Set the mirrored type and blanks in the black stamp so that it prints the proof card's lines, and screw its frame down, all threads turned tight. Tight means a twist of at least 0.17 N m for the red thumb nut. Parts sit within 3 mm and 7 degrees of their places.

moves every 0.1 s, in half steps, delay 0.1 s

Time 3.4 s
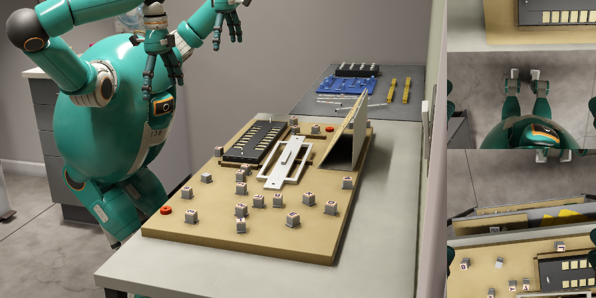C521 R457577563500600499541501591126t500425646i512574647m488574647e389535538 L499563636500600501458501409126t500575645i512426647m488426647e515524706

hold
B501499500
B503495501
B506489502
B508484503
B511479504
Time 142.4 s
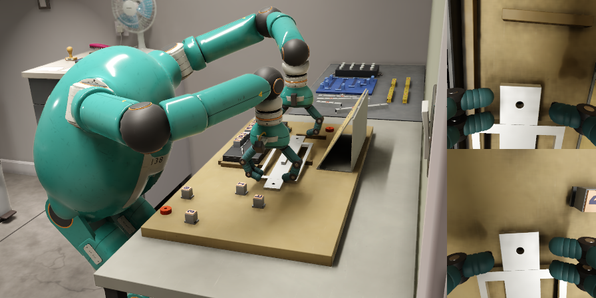C521 R523624519503600505406501534046t500468630i512531631m488532631e461574471 L545623584503600505594499466047t500533630i512469631m488469631e534552654

R503524501 L497518499504500502500
R501524502 L498522501
R501520502 L499520503
R501514502 L501514502
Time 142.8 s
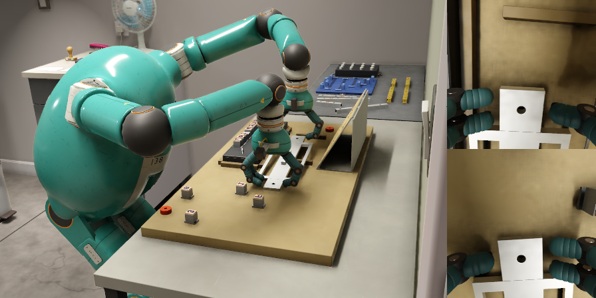C521 R523628519502600506406500534046t500468630i512531631m488532631e462576471 L545626584502600508594501466047t500533629i512469631m488469631e534554652

R500508500 L501508502
hold
Rt500499500i500501501
L502500499
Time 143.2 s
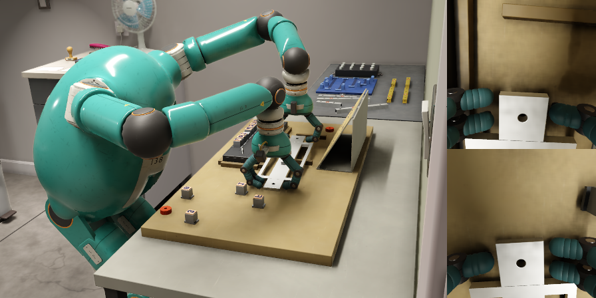C521 R523630519503600506406501534047t500468629i512531630m488532631e462577471 L545628584502600508594501466047t500533629i512469631m488469631e535555653

hold
Rt500504500i500496501m500495500 Lt500496500i500505500m500505500
hold
Rt500505500m500495500 Lt500495500i500505500m500505500
R502504499500500500500t500505500i500496501m500495500 Lt500495500i500505500m500505500
Rt500499500i500496501m500495500 Lt500501500i500505500m500505500
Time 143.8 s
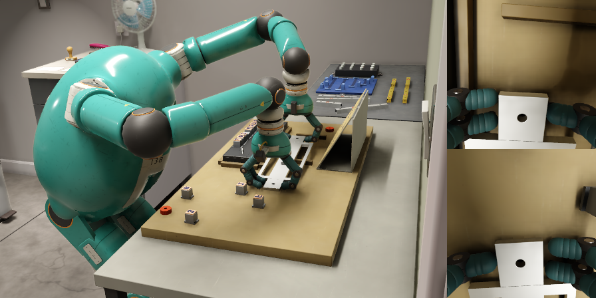C521 R523630519502600506406500534041t500471630i512530630m488527631e462577471 L545628584502600508594501466039t500529630i512473631m488473631e535555653

Rt500499500i500500501m500499500 Lt500498499i500502499m500502499
Rt500506497i500495499m500495497 Lt500491496i500507497m500507497
Rt500514494i500489497m500490495 Lt500483492i500512494m500512494
Rt500519491i500485494m500485493 Lt500482491i500514493m500514493
Rt500516492i500489496 Lt500482492i500515494m500515494
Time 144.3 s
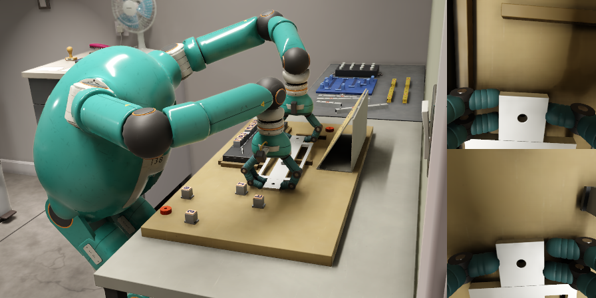C521 R523630519502600505406500534035t500474628i512527629m488526630e462577471 L545628584502600508594501466034t500527629i512476630m488475630e535555653

Rt500516493i500488496m500483493
hold
Ri500488497 Lm500515494
hold
hold
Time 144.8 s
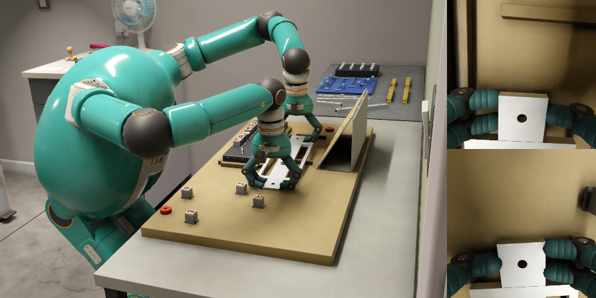C521 R523630519502600506406500534033t500475629i512525629m488525630e462577471 L545628584502600508594501466033t500526629i512476630m488476630e535555653

R500500500 L500496500
R500496500 L500494500
R500490500 L500488500
R500486500 L500486500
R500482500 L500482500
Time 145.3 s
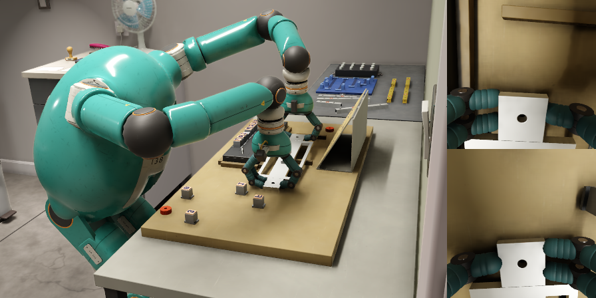C521 R523629519502600505406500534033t500475629i512525629m488525630e462577471 L545626584502600508594501466033t500526629i512476630m488476630e534554653

R502480499e501484502 L500480500
R502484499 L500486500
L498494501
hold
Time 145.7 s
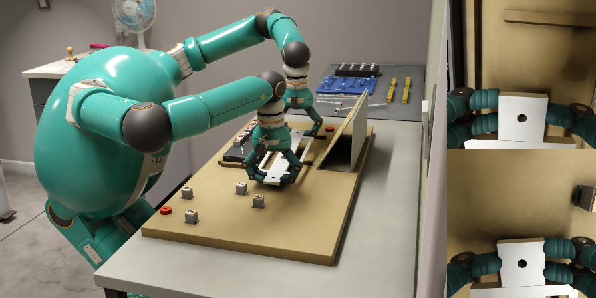C521 R523626519502600506406500534033t500475629i512525629m488525630e462574471 L545623584502600508594501466033t500526629i512476630m488476630e534553653

hold
R498482504498500501500 L499488503498500501500
R495464510497500502500 L498476511496500500500e493484519
R487452532497500502500 L487466532494500502500
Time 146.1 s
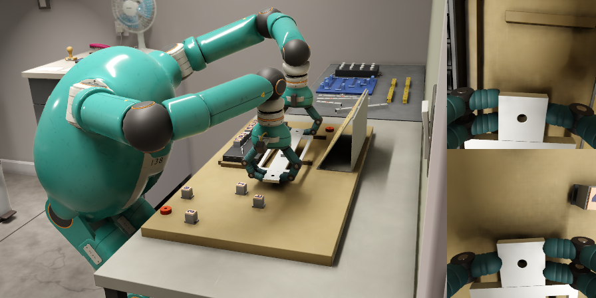C521 R523623520502600505406500533033t500475629i512525629m488525630e462574471 L545622585501600507594501466033t500526629i512476630m488476630e534553653

R476452556497502502500 L478464555494500502500
R470462574497502502500 L472474571494500502500
R465478582497500502500 L468492580494502502500
R464490585497500502500 L466502584
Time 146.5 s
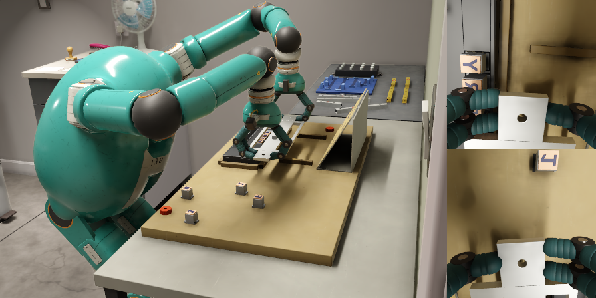C521 R518615532501600502406500534033t500475629i512525629m488525630e466569475 L540616597501600502594500466033t500526629i512476630m488476630e530549667

R463496586497502502500e537484535 L466504584497500502500
R463498586 L466504584498500501500
R467500581 L467502578
R474506560 L474506560
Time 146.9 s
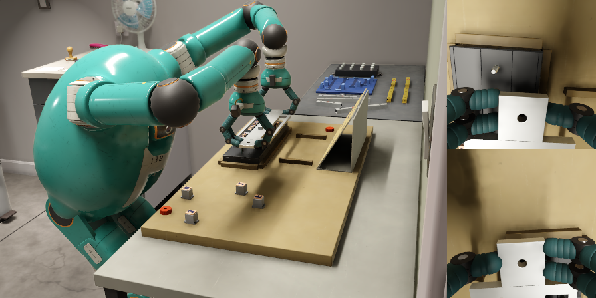C521 R509614550501600499406501535033t500475629i512525629m488525630e474566482 L532617614500600500594500465033t500526629i512476630m488476630e523549686

R483506537503500501500 L485506536
R492506517 L493506514
hold
hold
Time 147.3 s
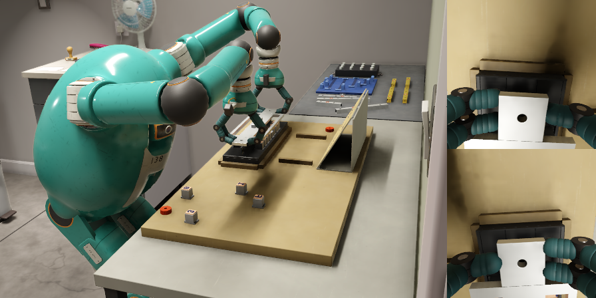C521 R506616557500600500406500535033t500475629i512525629m488525630e479567487 L529618621500600500594500465033t500526629i512476630m488476630e518551695

hold
R501504502501500502500 L501506502
R504510502 L499512503
R504512502 L499514503
R501508502 L500510500
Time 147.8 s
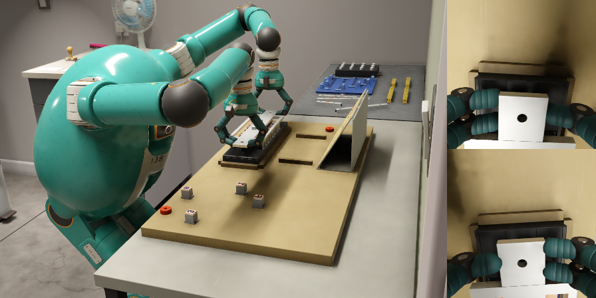C521 R507617557500600500406499535033t500475629i512525629m488525630e479568487 L529620622500600500594500465033t500526629i512476630m488476630e518552695

R498508501 L500508500
R498510501 L498508501
R500510500 L500510500
R500510500 L500510500
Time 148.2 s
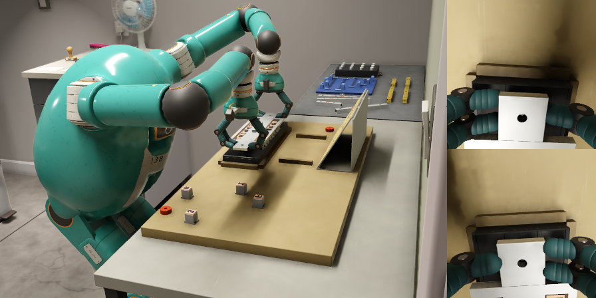C521 R507619557500600500406500535033t500475629i512525629m488525630e479570487 L529622622500600500594500465033t500526629i512476630m488476630e518553695

R500512500 L500508500
R500512500 L500508500
R500510500 L500510500
R500510500 L500508500
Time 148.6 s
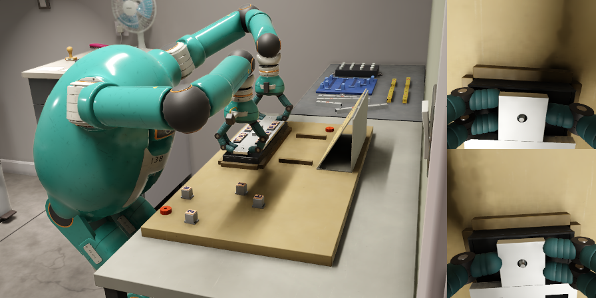C521 R507622557500600500406500535033t500475629i512525629m488525630e479571487 L529624622500600500594500465033t500526629i512476630m488476630e519553695

L500504500
R500504500 L500504500
Ri500488495
hold
hold
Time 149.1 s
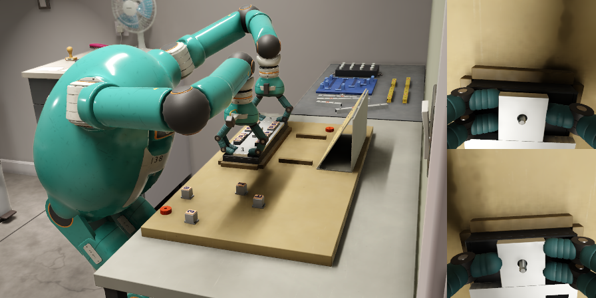C521 R507623557500600501406500535033t500475629i512525629m488525630e479572487 L529625622500600500594500465033t500526629i512476630m488476630e519554695

hold
hold
hold
hold
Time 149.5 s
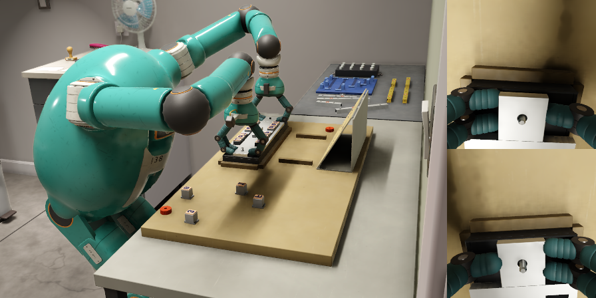C521 R507623557500600501406500535033t500475629i512525629m488525630e479572487 L529625622500600500594500465033t500526629i512476630m488476630e519554695

hold
hold
hold
R500500500498500501500t500510496i500492497m500488496 L500502500t500488495i500510497m500510497
Rt500503499i500498499m500497499 L500500500t500497499i500503500m500503500
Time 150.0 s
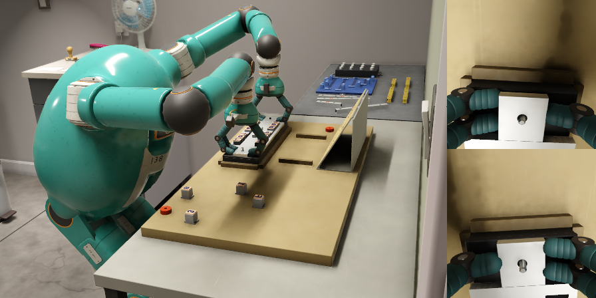C521 R507623557500600501406500535033t500475629i512525629m488525630e479572487 L529625622500600500594500465033t500526629i512476630m488476630e519554695

Rt500499500i500501500m500501500 Lt500501500i500499500m500499500
Rt500498500i500502500m500502500 Lt500502500i500498500m500498500
Rt500497500i500503500m500503500 Lt500503500i500497500m500497500
Li500497500m500496500
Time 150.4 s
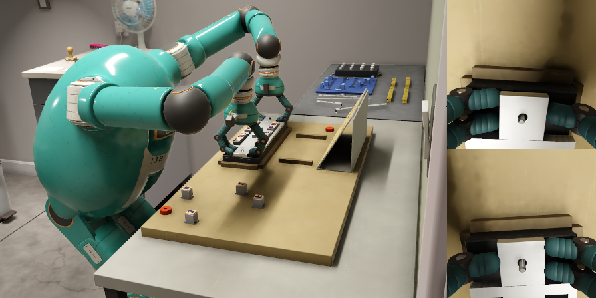C521 R507623557499600500406500535037t500473629i512527630m488527631e480571487 L529625622500600500594500465037t500529630i512475630m488474630e519553695

Rm500502500 Lt500503500i500497500
Li500497500m500497500
Rt500499500 Lt500501500i500497500
R500500500t500502501i500498501m500498500 L500500500i500501501m500501501
R498488497t500505501i500496501m500495500 L502488499500496500500t500491500i500504501m500504501
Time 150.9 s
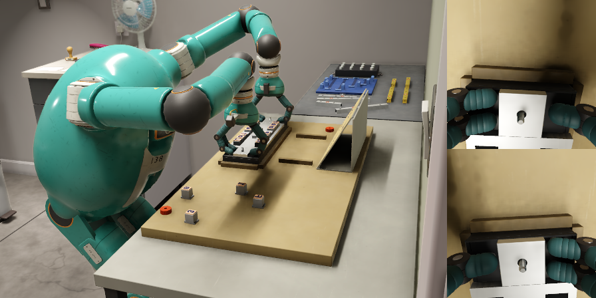C521 R507623557499600500406500535041t500471628i512529630m488529630e480572487 L529625622500600500594500465044t500532629i512471630m488471630e519553695

R492476491i500496501 L506474498500492500500t500490500
R474476467500496500500i500495500m500495500 L533468495500470500500t500494500i500505500m500505500
R454484437502492499500t500497500i500495500m500495500e439482442 L567474490500442500500t500498500i500505500m500505500
R440492415502490499500t500498500i500499500m500499500 L593484482500422500500m500505500e517492468
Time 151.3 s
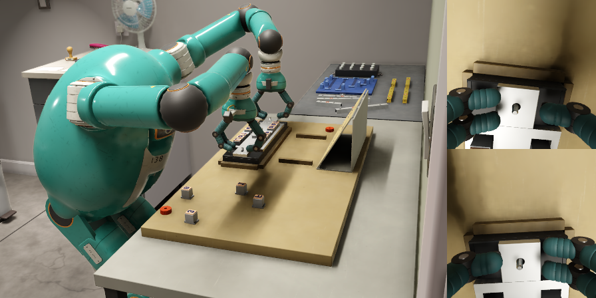C521 R503619552499600500406500533032t500475630i512525631m488524630e473569480 L534620621500600500598500481031t500524630i512476631m488476631e520553693

R432496406500488500500t500507497i500493498m500494498 L605492482500414500500t500499500i500503500m500503500
R429496405500488500500t500505500i500498500m500498500 L612496482499412498500t500501499
R429498405498488501500t500504499i500496499m500496499 L611504483500410500500t500493496i500507497m500507497
R431500404498488501500t500499501i500500501m500501501 L603514483500414500500t500500499i500501500m500501500
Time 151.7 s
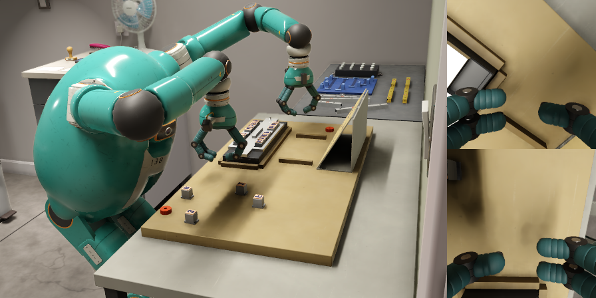C521 R489618532500600501403500525024t500479629i512520630m488520630e449567465 L557618618500600500590500543027t500523629i512480630m488479631e526552683

R430502402500488500500t500501500i500498500m500498500 L591524486499422498500t500499501i500499500m500499500e527510447
R431502404500488500500t500500501i500501501m500502501 L563532490501444497500i500497501m500497501e518510462
R429502405497490499500m500501501 L530534495501466497500i500498501e511512481
R434506409497490499500 L509526499499484498500e504506495
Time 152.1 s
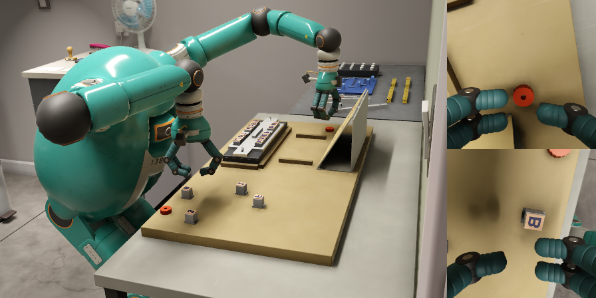C521 R476619514500600501401500517023t500479629i512519630m488519630e424563459 L573622615499600500561500579024t500522629i512480630m488480630e530554675

R439512416500490500500 Le501504502
R454520437500492500500
R474526464
R490520485498498501500
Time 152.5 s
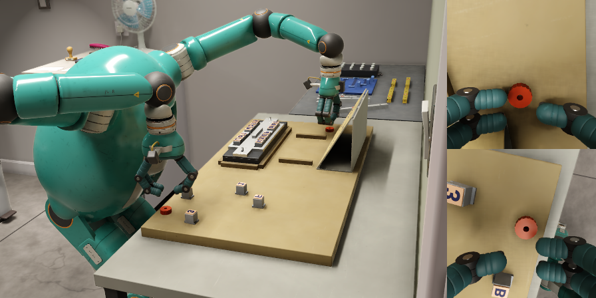C521 R464621496500600501401500511025t500479629i512520631m488520631e396555465 L574626615500600500555500583025t500521629i512480631m488480630e530556675

hold
hold
hold
R503514501499498498500 L500514500
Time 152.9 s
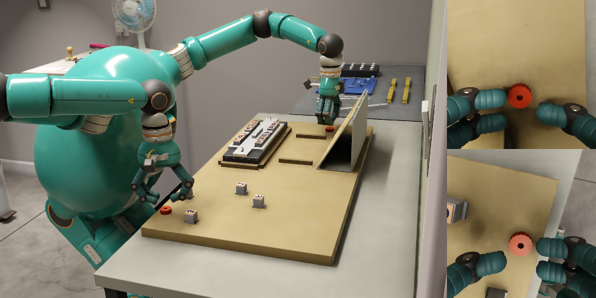C521 R462624494500600500400500510025t500478629i512520631m488520631e394554465 L574626615500600500555500583025t500521629i512480631m488480630e530556675

R503530501 L499528498
R500530500 L499530498
R500522500 L499520498
L498510501
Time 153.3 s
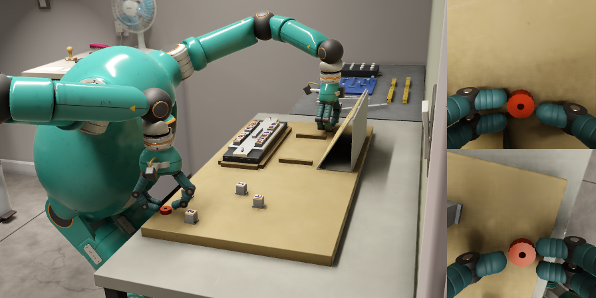C521 R463629494500600500400500509025t500478629i512520631m488520631e395555465 L574630615500600500555500583025t500521629i512480631m488480630e531557675

hold
R500500500
hold
Rt500505500i500496500m500496500 Lt500495500i500504500m500504500
Ri500495500m500495500 Lt500494500i500505500
Rt500505500i500495500m500495500 Li500505500m500505500
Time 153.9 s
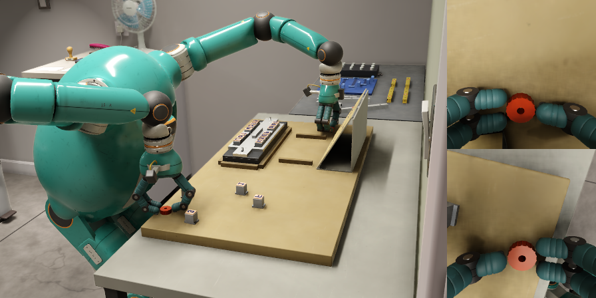C521 R463630495501600500400501509023t500479630i512520631m488519631e396555465 L574631615500600500555500583023t500521629i512480631m488480630e531558675

Rt500499500i500499500m500495500 Lt500502500i500505500m500502500
Rt500499499i500499499m500499499 Lt500501499i500501499m500501499
Rt500502498i500497498m500498498 Lt500498498i500502498m500502499
Rt500504497 Lt500495498m500502499
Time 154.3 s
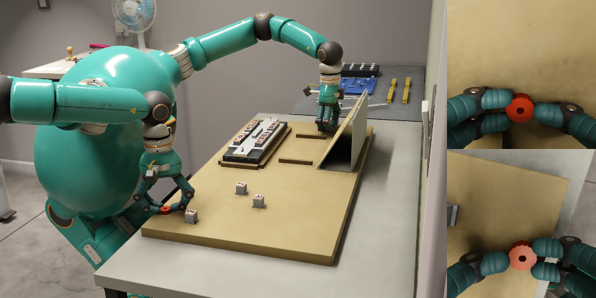C521 R463630495501600500400501509018t500481630i512517631m488515631e396555465 L574631615500600500555500583018t500519630i512485631m488483630e531558675

Rt500502499i500499500m500499500 Lt500497499i500501500m500501500
Rt500502499i500498499m500499499 Lm500502499
Rt500503499m500498499 Lt500497499i500502499m500503499
Ri500497499 Li500503499
